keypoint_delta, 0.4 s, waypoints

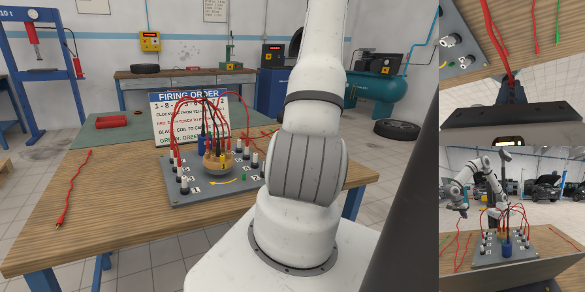R 335 294 771, 1 95 -30, 99 3 12, 13. Base. Camera 475, 0 40 91, 100 0 0

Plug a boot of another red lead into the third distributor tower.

R483449459494511569470512565 B500500500
